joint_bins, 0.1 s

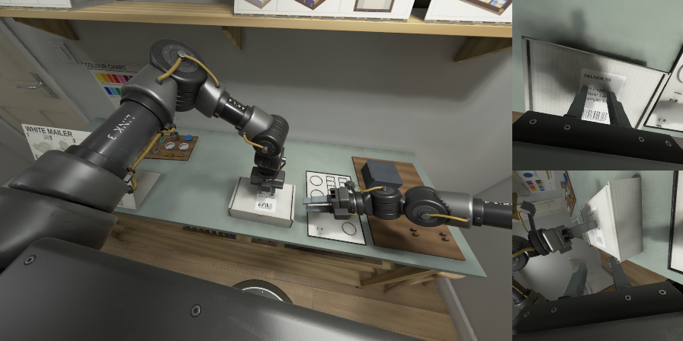R joints 83 48 -122 116 0 17 -30, 425 -91 140, -3 92 -40, 0 -40 -92, 40. L joints 101 3 -123 102 -57 2 9, 480 56 88, 6 1 -100, 3 -100 0, 36. Torso joints 776. Base. Head 13 50. Camera 123 17 647, 62 14 -77, 22 -98 0

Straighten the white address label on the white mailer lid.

138 132 129 135 119 126 134 93 127 128 128 127 128 127 128 83 128 128 128 128 128 128
